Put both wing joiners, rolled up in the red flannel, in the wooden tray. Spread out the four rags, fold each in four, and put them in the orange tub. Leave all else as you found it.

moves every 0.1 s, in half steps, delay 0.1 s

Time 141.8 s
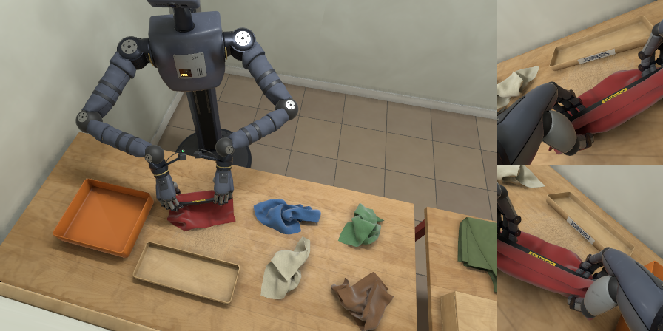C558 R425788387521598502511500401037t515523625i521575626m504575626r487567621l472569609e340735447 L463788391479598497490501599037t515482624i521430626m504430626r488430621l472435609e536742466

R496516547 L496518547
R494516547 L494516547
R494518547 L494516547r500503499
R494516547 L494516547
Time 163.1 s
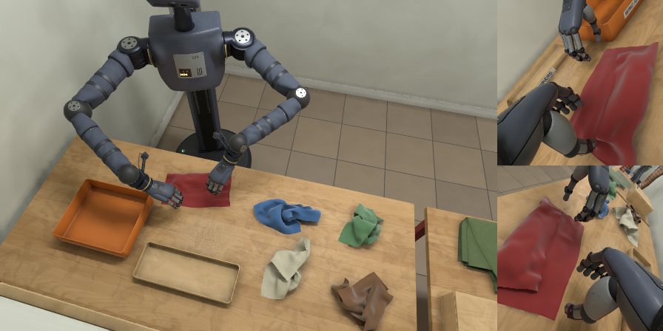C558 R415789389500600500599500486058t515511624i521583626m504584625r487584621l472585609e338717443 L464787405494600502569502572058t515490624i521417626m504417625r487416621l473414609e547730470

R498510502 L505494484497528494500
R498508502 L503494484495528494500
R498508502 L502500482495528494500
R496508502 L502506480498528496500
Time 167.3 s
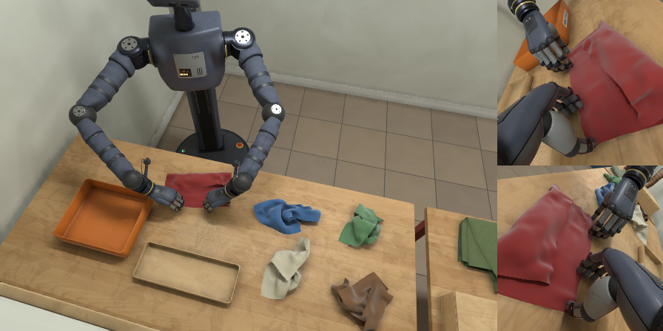C558 R415801390500600499599500487050t515515624i521581625m504579625r487580621l472581609e340724444 L464801388500600500600500507052t515488624i521421625m504421625r487421621l473420609e521737455

R506508499t500504500i500495500m500495500r500495500l500496500 L496506498i500504501m500505500r500505500l500505500
R504508500i500495500m500495500r500495500l500496500 L496506498t500495500i500504500m500505500r500505500l500505500
R504508500t500503500i500495500m500495500r500495500l500496500 L496508500t500496500i500505500m500505500r500505500l500505500
R504508500t500504500i500495500m500495500r500495500l500496500 L494508501500500500500t500496500i500505500m500505500r500505500l500505500
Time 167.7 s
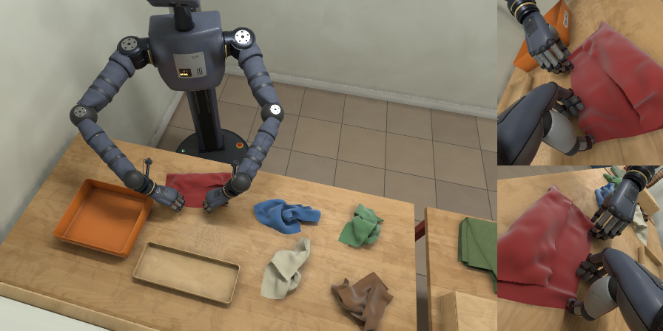C558 R416801390500600499599500487041t515518624i521576625m504573625r487574621l472576609e341724443 L463801388500600500600500507043t515484624i521425625m504426625r487427622l473426609e521737455

R504508500i500495500m500495500r500495500l500495500 L494506499t500495500i500505500m500505500r500505500l500505500
R504508500t500504500i500495500m500495500r500495500l500495500 L494508499t500495500i500505500m500505500r500505500l500505500
R504508500t500504500i500495500m500495500r500495500l500495500 L494508499t500495500i500505500m500505500r500505500l500505500
R504508498t500504500i500495500m500495500r500495500l500495500 L496508500t500495500i500505500m500505500r500505500l500505500
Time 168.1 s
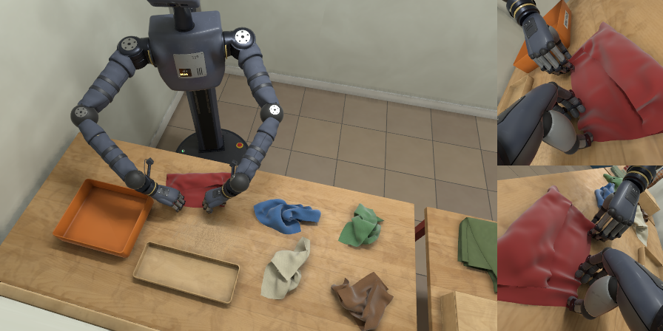C558 R417801390500600499599500487032t515522624i521571625m504567625r487567621l472570609e341724443 L461801387500600499600501507033t514480624i521431625m504433625r487433622l472432609e520738455

R504508498t500504500i501495500m500495500r500495500l500495500 L496508500t501494500i500505500m500505500r500505500l500505500
R506510499t500504500i500495500m500495500r500495500l500495500 L496508498t501494500i500505500m500505500r500505500l500505500
R506510499t500505500i500495500m500495500r500495500l500494500 L494508499t500494500i500506500m500505500r500505500l500505500
R504508500t500505500i500495500m500495500r500495500l500494500 L494508499t500494500i500506500m500505500r500505500l500505500
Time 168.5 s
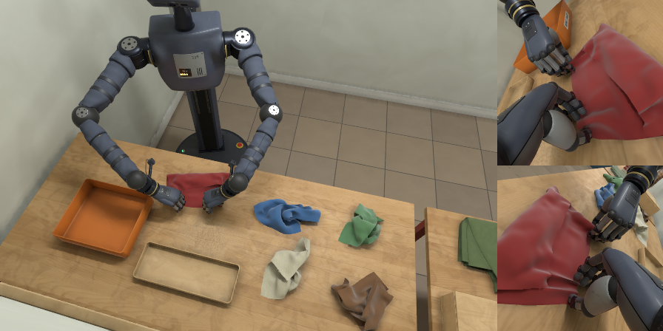C558 R419801389500600499599500487022t515526624i521565625m504560625r487561622l472564609e343725442 L460801387499600499600501507022t515474625i521436626m504439625r487439622l472438609e519738455

R504508500t500505500i500495500m500495500r500495500l500494500 L496508500t500494500i500506500m500505500r500505500l500505500
R504510500t500505500i500495500m500495500r500495500l500494500 L496508500t500494500i500506500m500505500r500505500l500505500
R504510500t500505500i500495500m500495500r500495500l500494500 L496508500t500494500i500506500m500505500r500505500l500505500
R504508500t500505500i500495500m500495500r500495500l500494500 L496508498t500494500i500507500m500505500r500506500l500505500
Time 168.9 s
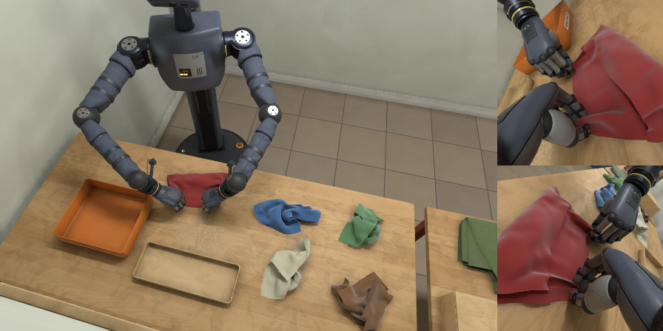C558 R420801389500600499599500487011t515531624i521560626m504554625r487555622l472556610e344725442 L458801387499600499600501507008t515468625i521443626m504445626r487446622l472445609e518738454

Rt500506500i500494500m500495500r500495500l501494500 Lt500493500i500507500m500505500r500506500l500505500
R500510500t500506500i500494500m500495500r500495500 L500508500t500493499i500507498m500506499r501505500
Rt500506500i500493500m500496500r500496500 L502506500t500492499i500506498m500505499
R498510500t500507500i500498499 Lt501494498i500504499m500501499l501501500
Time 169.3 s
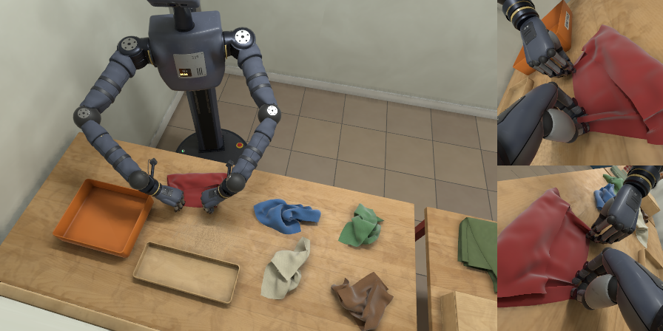C558 R421800389500600499599500487000t515537625i521555626m504548626r487549622l473549610e344725441 L458801387499600499600501507000t514463625i521448626m504451626r488452622l472450609e518738454

Rt500508500 Lt501488497i499507498m500502499
Rt500507499i500495499 Lt502483494i499511496m500504498
Rt501510496i500492498m500497498 Lt502481494
R500510500t501515494i499488497m500496498 Li499511496m500504498
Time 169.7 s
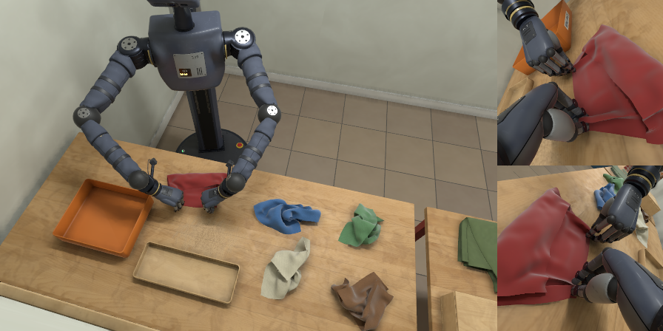C558 R420800389499600499599500487000t515539626i521554627m504547626r487547622l473549610e344725441 L458801387500600499600500507000t514462625i522448626m504452625r488453622l473451609e518738454

Rt502519493i499488496m500495498 Lt502482494
Rt502518493i499488496m501496498
R498506502 L500502502m501502499
R496500504502500500500 L501496506t503483494
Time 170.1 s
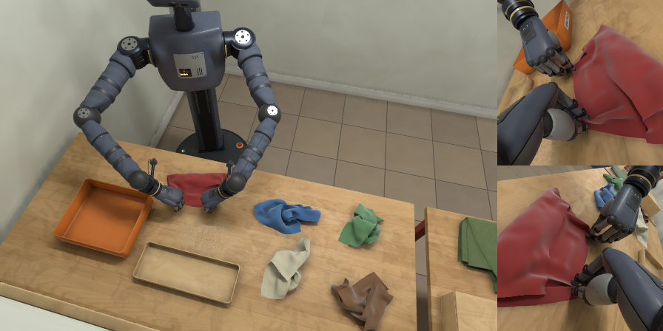C558 R421800389500600499599500487000t515540625i522552626m504546625r487547622l473549610e344725441 L458801387500600499600500507000t514460625i522448626m504454624r488453622l473451609e518738454

R497492506 L501486510
R497484508502500500500 L501474512502498500500m500502499
R497478512502498500500 L501470516
R497476516 L500472518500498500500
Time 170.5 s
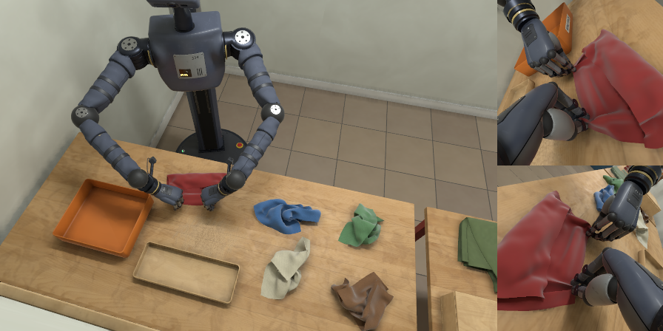C558 R420798390500600500599500488000t515541625i522551626m505546625r487547622l473549610e343724442 L458797389500600500600500508000t514459625i523448626m505454624r488453622l473451609e521737455

R497478516500496500500 L500476520500498500500
R498482518500494500500 L498478522500498500500
R497486516 L500482520500498500500
R499490512500498500500 L499486514
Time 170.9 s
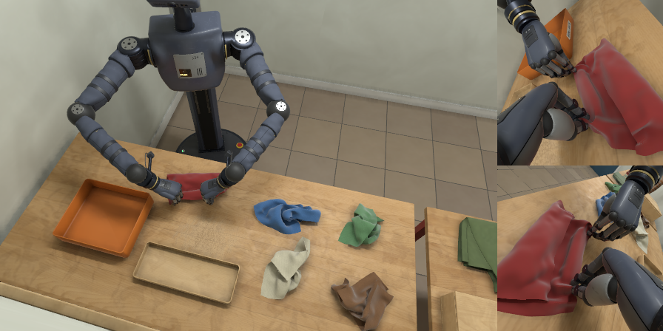C558 R420794394500600500600500491000t515541625i522551626m505546625r487547622l473549610e340721443 L458792394500600500600500509000t514459625i523448626m504454624r488453622l473451609e526735457

R499494506500498500500 L499492508
hold
hold
hold
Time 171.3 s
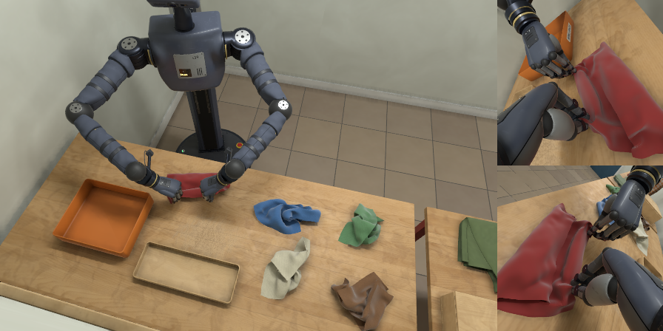C558 R420792395500600500600500492000t515541625i522551626m505546625r487547622l473549610e339720443 L458791395500600500600500509000t514459625i523448626m504454624r488453622l473451609e528734457

hold
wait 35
R499494508500498500500 L501492508
R497488516 L501486516500498500500
R494482523500496500500 L502478524
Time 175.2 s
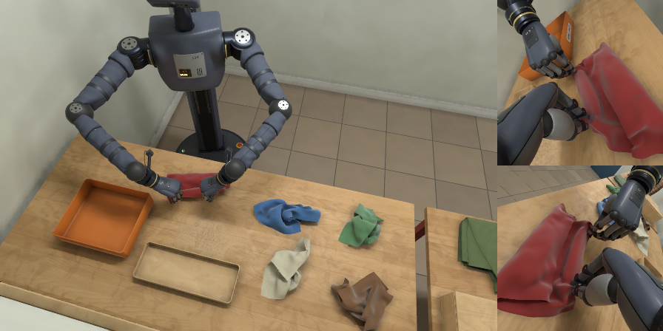C558 R420792396500600500600500492000t515541625i522551626m505546625r487547622l473549610e338720444 L458790396500600500600500509000t514459625i523448626m504454624r488453622l473451609e529734458

R494480529500494500500e481482510 L501476530
R493480531500494500500e479480510 L501476534e527480510
R493482535500494500500 L499478538e527482512
R493486537 L500480540
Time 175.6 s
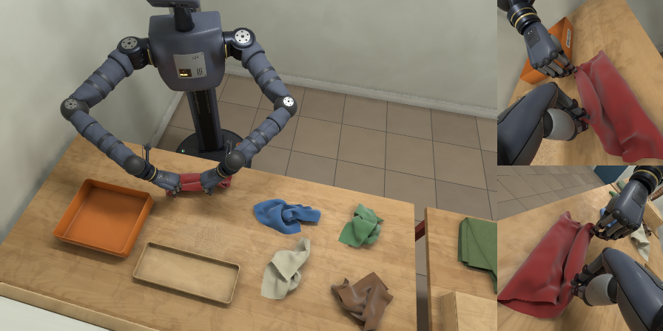C558 R418788401500600500600500496000t515541625i522551626m505546625r487547622l473549610e334717445 L458785402500600500599500510000t514459625i523448626m504454624r488453622l473451609e534731460

R493490539500496500500 L500486542
R491494539500494500500 L500490542
R493496539502494500500 L500494544i497512495
R493500539502496500500 L498502544
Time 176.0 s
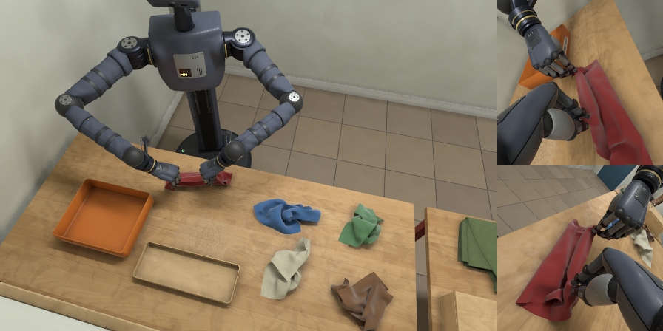C558 R417786410500600500600500499000t515541625i522552626m505546625r487547622l473549610e330715449 L457782411500600500599500510000t514459625i523448626m504454624r488453622l473451609e540730463

R494504541500496500500 L498508544i498513495
R494508541500496500500 L498510544
R493508539e487496511 L498512542
R493512539500498502500e489492509 L498516540
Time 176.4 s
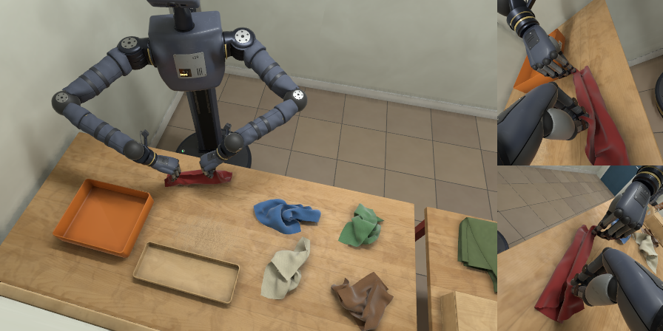C558 R416786418501600500600499502000t515542624i522552626m505546625r487547622l473549610e326715452 L456783420500600500599500510000t514458624i522446627m504453625r488453622l473451609e544730467

R495514537 L497520538e513504513
R497514532500498500500 L497520534e509502509
R496512528 L497518530
R496512522 L498516524
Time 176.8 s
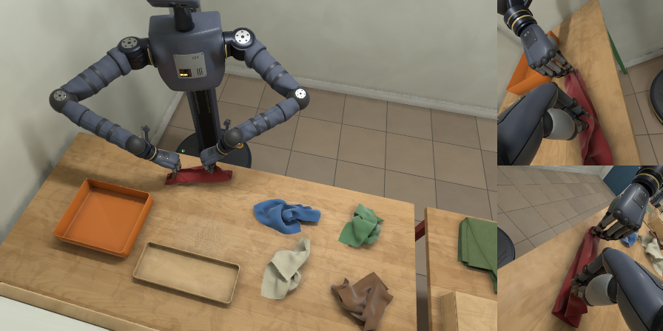C558 R415789426500600500600500504000t515542624i522552626m505546625r487547622l473549610e323714454 L456787428500600500599500510000t514458625i522446627m504453625r488453622l473451609e547731470

R497508516 L499510516
R499504508 L501506508
hold
hold
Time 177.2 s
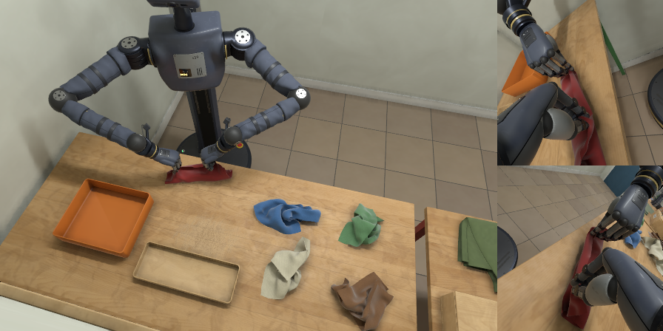C558 R415791429500600500600500504000t515542624i522552626m505546625r487547622l473549610e322715455 L455789432500600500599500510000t514458625i522446627m504453625r488453622l473451609e548732471

hold
R498502504 L500502504
R499504510 L499506510
R499506514 L499510516
R498506518 L498510518500500498500
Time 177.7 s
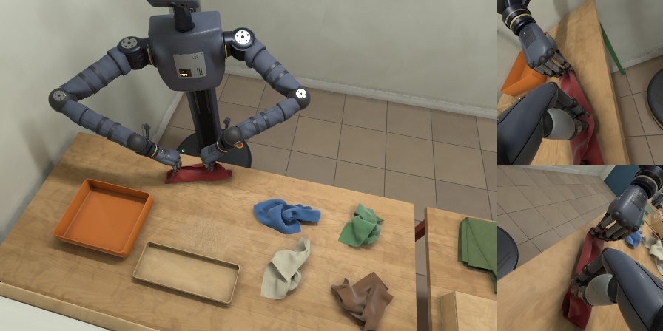C558 R414791430500600500600500504000t515542624i522552626m505546625r487547622l473549610e322715455 L455790433500600500599500510000t514458625i522446627m504453625r488453622l473451609e548732472

R498508518 L498512518
R498510518 L498512518
R500510518 L498512518
R499508516 L498512518
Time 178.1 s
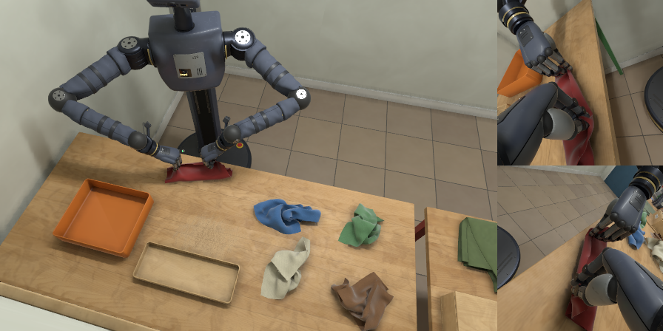C558 R414793434500600500600500504000t514542624i522552626m505546625r487547622l473549610e321715456 L455792437501600500599499510000t514458625i522446627m504453625r488453622l473451609e548734473

R499506514 L499510514
R499506510 L501506510
hold
L500502502
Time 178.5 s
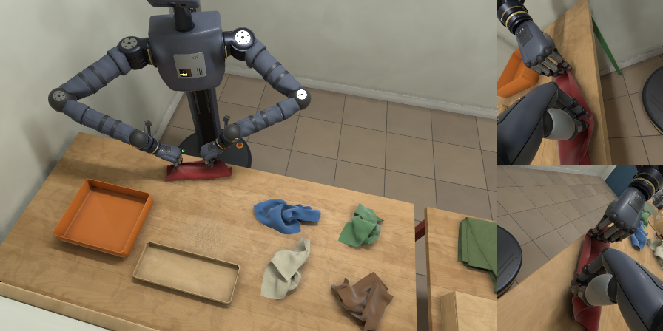C558 R414795437500600500600500504000t514542624i522552626m505546625r487547622l473549610e321716457 L454795440501600500599499510000t514458625i522446627m504453625r488453622l473451609e549735474

L500500500
hold
R498500500i498490496m500497498 Lt502485494
R496500500t502508497i498496498m499503499r500506501l498505500 L502500500t502493497i498507498m500497500r499494500l498495501
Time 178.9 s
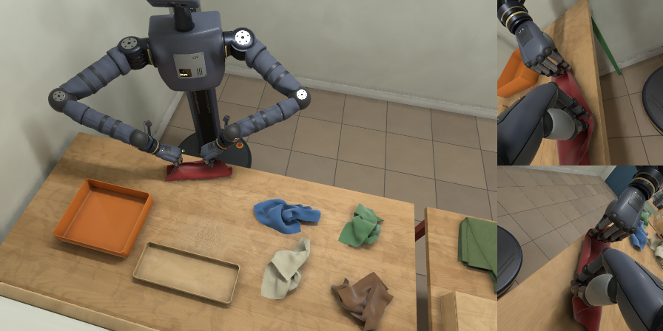C558 R414795437500600500600500504000t514542624i522551626m505546625r487547622l473549610e320716457 L454795440501600500599499510000t514458625i522446627m504453625r488453622l473451609e549735474

R496500500t501493499i499509500m499514500r500511500l498515501 L504502502t501507499i499494499m500488501r499489500l498488501
R494502501t501484500i499516501m500518501r499520500l499523501 L504502502t501516500i499485500m500479501r500482500l499481501
R494502501t501482501i500517500m500518501r501514500l501516500 L504502502500502500500t501518501i499484499m500481501l501483499
R494502501500502502500t500488501i500511499r501510500l501507499 L506502501i499488499m500487500r501490500l501490499
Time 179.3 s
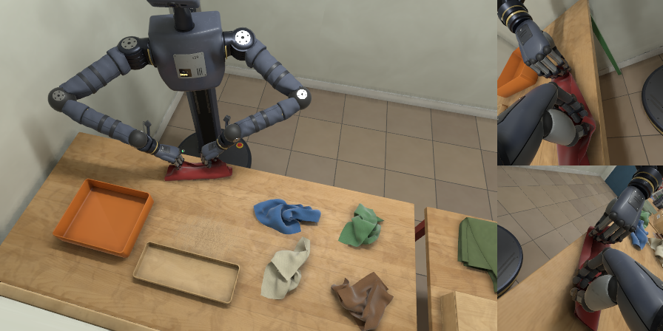C558 R413795437500600500600500504014t515532624i521562626m504561626r487562622l471567611e320716457 L455795440501600500599499510016t515468624i521437626m504438625r487439622l471436611e549735474

R494504501r501507500l501502499 L506504501t500505500i500496499m500496500r500494500l501495499
R496502500500500500500m500502500r500506499 L504502502500500502500
R498502500r500505499 Li500501500
L502500500i500501500r500499500
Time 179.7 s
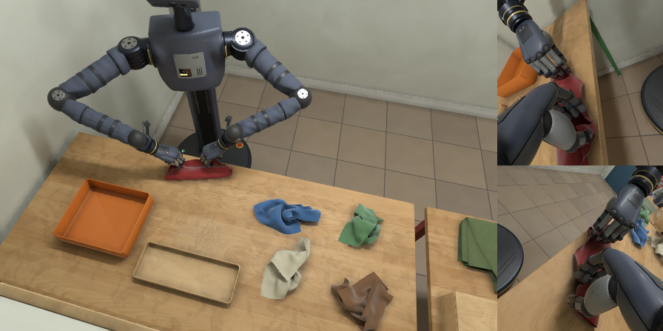C558 R412796437500600500600500503030t515524625i521569625m504569626r488570621l472571610e319716458 L456796440500600500600500510031t515476624i521430625m504430625r488431622l472428609e550735475

hold
R500500500r500501501
Rr499501501
R500498500t500497500i500504500m500503500r499504501l500504500 L500498500t500504500i500496500m500496500r500496500l500496500
R498488500500506500500t500488500i500512500m500512500r499513500l500512500 L502486502500494500500t500512500i500487500m500487500r500487500l500488500
R498476498500514500500t500481500i500519500m500519500r500522500l500517500 L504472502498486500500t500519500i500481500m500481500r500482500l500481499
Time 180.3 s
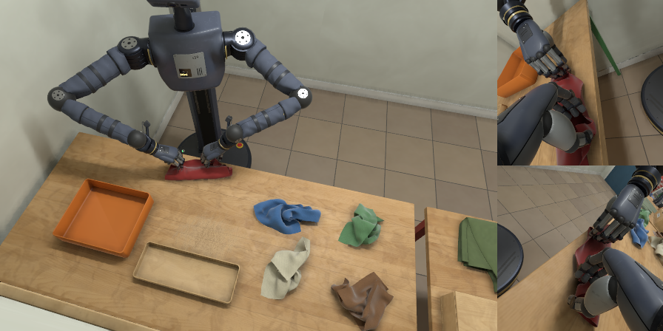C558 R412795437500600500600500503034t515523625i521571625m504571626r487574622l472574610e319716458 L456795440500600500600500510035t515478624i521428625m504428626r488428622l472426609e550735475

R498466496500522500500 L506464499498478500500r500485500
R498464496500526500500r501506500 L506466495500472500500
R501474492502526498500i500503500l500503499e491486509 L505476492502470502500
R503488488504528496500r500497500e496492504 L505488488504470504500
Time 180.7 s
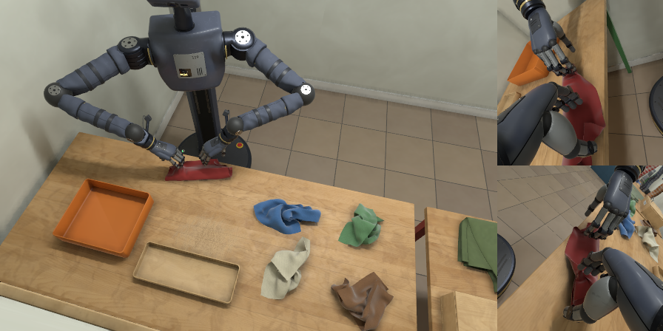C558 R411788436500600500599500486068t515505625i521588625m504588626r488592622l473588610e316714461 L458788440500600500596500527069t515495624i521411625m504411626r488411622l472408608e553732477

R505494486504530498500m500501500 L505496488504470504500
R505494488504530498500 L505498488502468504500
R505494488504528496500 L505496488502468504500e507502507
R505496488504528496500 L505494488502470504500
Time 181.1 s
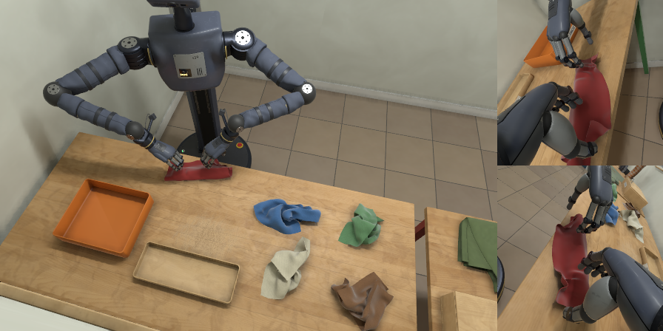C558 R412787433503600503594498465070t515505625i521589625m504589626r487590622l472592608e316713462 L458787437496600502587502549070t515496624i521411625m504411626r488410622l472408608e554733479

R505496488502530498500 L505494488502470504500
R505496488502530498500 L505496488502468504500
R505496488504530496500 L505496488502468504500
R505494486504530496500 L505494488502470504500
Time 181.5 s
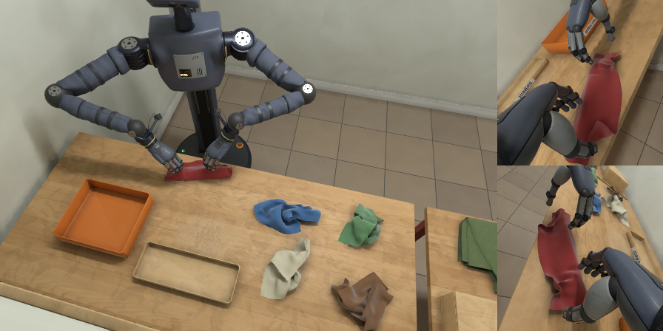C558 R413786431506600504584497445070t515505625i521589625m504589626r487590622l472592608e316716462 L459786434493600503573503568070t515496624i521411625m504411626r488410622l472408608e555734481

R505496488504528498500 L505496488504470504500
R505496488504528498500 L503496488502470504500
R505496488504530496500 L503496488502470504500
R505494488504530496500 L505494488502468504500
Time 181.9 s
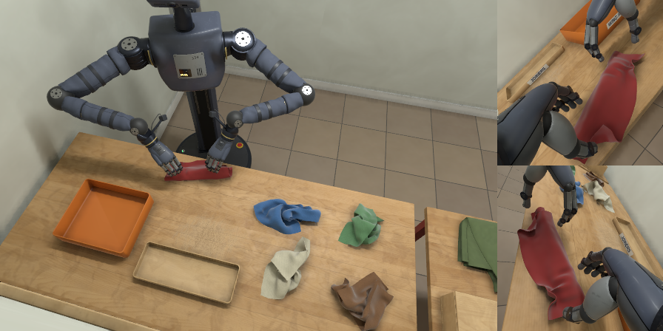C558 R415785428510599506570497428070t515505625i521589625m504589626r487590622l472592608e316719462 L460785431489599503556504583070t515496624i521411625m504411626r488410622l472408608e554737482

R505494488504528498500 L505496488502468504500
R505496488504528498500e511506489 L505496488502470504500
R505496488502530498500e509508489 L505496488504470504500
R505496488502530496500e511508489 L505496490504468504500
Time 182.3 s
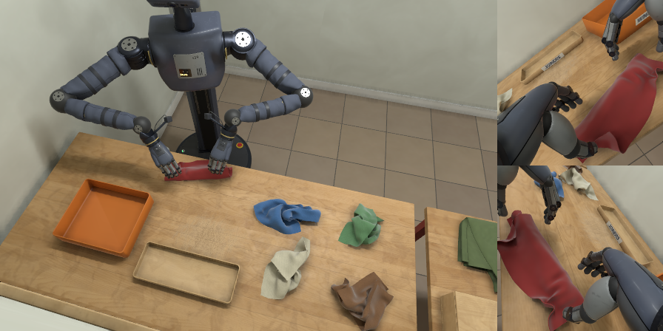C558 R416784425514599506552498415070t515505625i521589625m504589626r487590622l472592608e318721460 L461784428485599502535503594070t515496624i521411625m504411626r488410622l472408608e553740481

R505496488504528496500 L505494488502468504500
R505494488504528498500 L503494488502470504500e487506489
R503496490504526498500 L503496490502474504500
R503496490502522498500 L505496490502476502500
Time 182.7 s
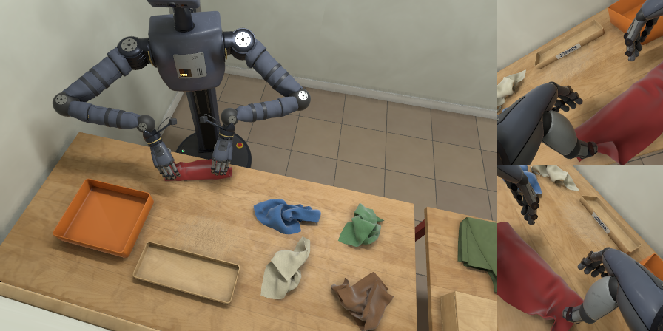C558 R417783422517598505533499405070t515505625i521589625m504589626r487590622l472592608e321723458 L462783426482598501513502599070t515496624i521411625m504411626r488410622l472408608e550742480

R503498492502518498500 L503498494502480502500
R504498496502514500500 L502498496500486502500
L500500498500494500500
R500500500500502500500
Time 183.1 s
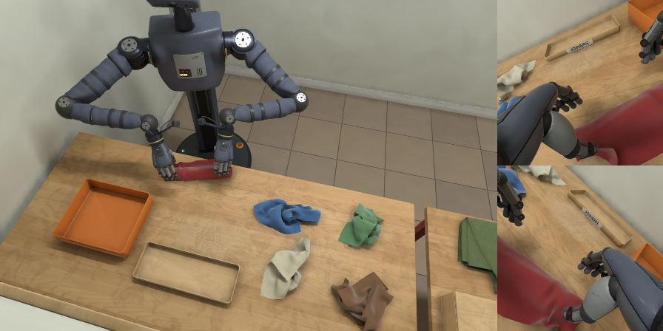C558 R418783421519598504521500402070t515505625i521589625m504589626r487590622l472592608e323724456 L463782424480598499500501600070t515496624i521411625m504411626r488410622l472408608e548744478

R500500500
L500500500500500500500
Rt500496500i500504500m500504500r500504500l500503499 Lt500504500i500496500m500496500r500496500l500497499
R504508504500502498500 L496508502500498502500
R507516505500506498500 L492518503
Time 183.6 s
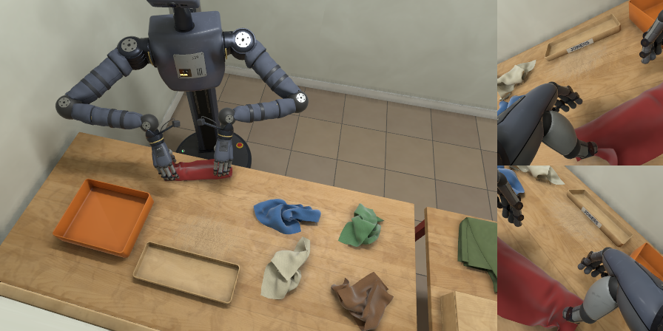C558 R418783421519598504520500402071t515504625i521590626m504590626r487591622l472592608e323724456 L463783424480598499500501600072t515497624i521410625m504410626r488409622l472408608e548744478

R511526509500512496500 L486528505500496504500
R513532511500514496500 L482534506501496506500
R515534513501514494500 L483538508501496506500
R513536511502514496500 L486538505500496504500
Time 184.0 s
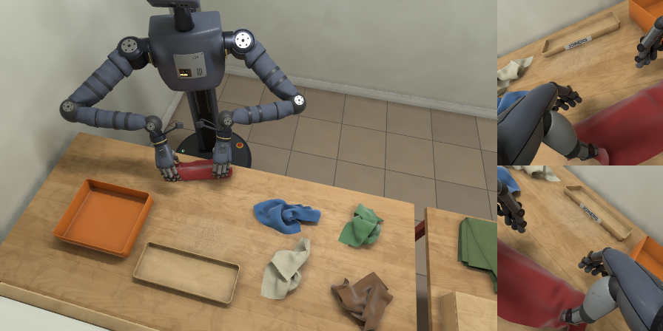C558 R420788422522598503513500401077t515501625i521593626m504593626r487594622l472594607e326729455 L460788425478597499497500600077t515500624i521407625m504407626r488407622l472405607e546748479

R511540509500510498500 L490538505500496502500e492516505
R505542506500506498500 L496538502
R502534502 L498530500
R500522500e504506500 L500522500
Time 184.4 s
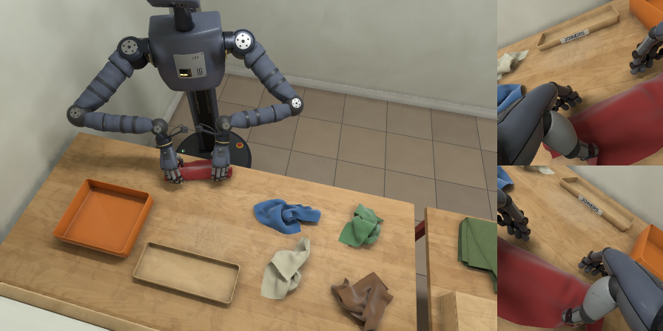C558 R422796424525597501506500400077t515501625i521593626m504593626r487594622l472594607e329736455 L458796426476597499495500600077t515500624i521407625m504407626r488407622l472405607e544752480

R500512500
hold
hold
hold
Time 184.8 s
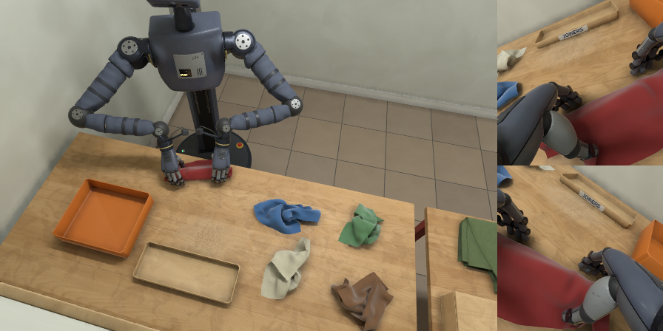C558 R422799424525597501505500400077t515501625i521593626m504593626r487594622l472594607e329737455 L458799426476597499495500600077t515500624i521407625m504407626r488407622l472405607e544753481

Rt500504500i500496500m500495500r500495500l500496502 L500500500t500495500i500505500m500505500r500504500l500504502
hold
Ri500496500r500495500l500496501 Lt500495500i500505500m500505500r500504500l500504501
Rt500503500i500495500m500495500r500495500l500494501 Lt500495500i500505500m500505500r500504500l500507501
Rt500503500m500495500r500495500l500494500 Lt500495500i500505500m500505500r500504500
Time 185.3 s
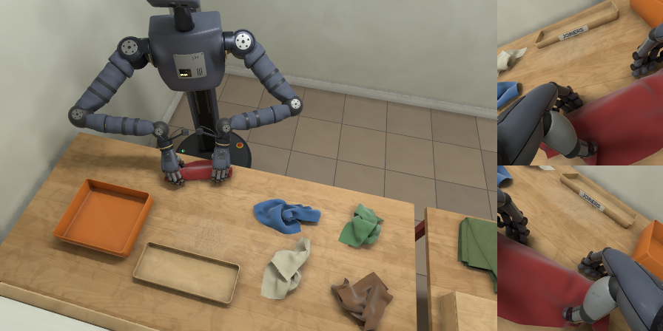C558 R422799424525597501505500400069t515504625i521589625m504588626r487589622l472589609e329737455 L458799426476597499495500600067t515495624i521413625m504412626r488411622l472411609e544753481

Rt500503500i500495500m500495500r500495500l500494500 Lt500496500i500505500m500505500r500504500l500506500
Rt500504500i500495500m500495500r500495500l500495500 Lt500496500i500505500m500505500r500505500l500504500
Ri500495500m500495500r500495500l500494500 Lt500496500i500505500m500505500r500505500l500504500
Rt500504500i500495500m500494500r500495500l500495500 Lt500496500i500505500m500505500r500505500l500505500
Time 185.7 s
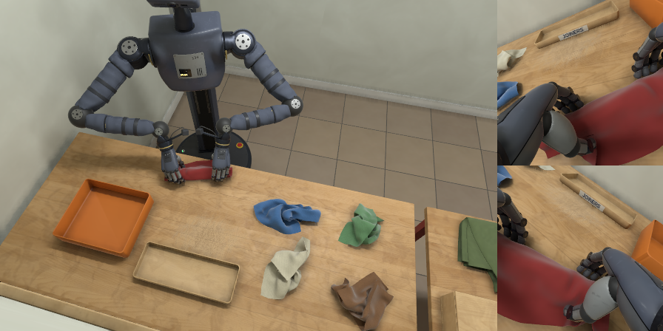C558 R422799424525597501505500400059t515508625i521582625m504582626r487582622l472581609e329737455 L458799426476597499495500600055t515489624i521419625m504419626r488417622l472418609e544753481

Rt500504500i500495500m500494500r500495500l500495500 Lt500496500i500505500m500505500r500505500
Rt500504500i500495500m500494500r500495500l500495500 Lt500496500i500505500m500506500r500505500l500505500
Rt500504500i500495500m500494500r500495500l500495500 Lt500496500i500505500m500506500r500505500l500505500
Rt500505500i500495500m500494500r500495500l500495500 Lt500495500i500505500m500506500r500505500l500505500
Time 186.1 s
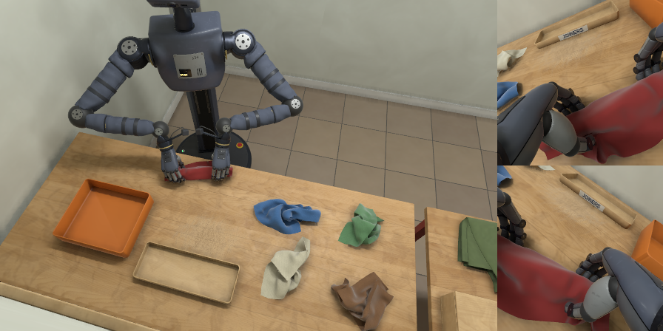C558 R422799424525597501505500400048t515513625i521576626m504575626r487576622l472574609e329737455 L457799426476597499495500600046t515486624i521426625m504424626r488423622l472424609e544753481

Rt500505500i500495500m500494500r500495500l500495500 Lt500495500i500505500m500506500r500506500l500505500
Rt500505500i500495500m500494500r500495500l500495500 Lt500495500i500506500m500506499r500506500l500505500
Rt500506500i500494500m500493499r500495500l500495500 Lt500499500i500506500m500507499r500506500l500505500
Rt500502500i500494500m500493499r500494500l500495500 Li500507500m500507499r500506500l501505500
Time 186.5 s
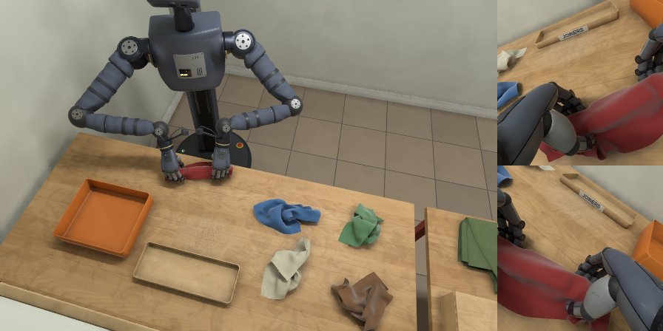C558 R422799424525597501505500400041t515514625i521570626m504570626r487570622l472568609e329737455 L458799426476597499495500600041t515485625i521429626m504429626r488429622l472431609e544753481

Ri500494500m501497499r500494500l500495500 Li500508499m500507499r500506499l501506500
Ri500493499r500494499l500495500 Li500508499m500507499r500507499l500506500
Ri500492499r500493499l500495500 Lt500496499i500508499m500507499r500506499l500505500
Ri500492499r500493499l500495500 Li500505499m500507499r500506500l500505500
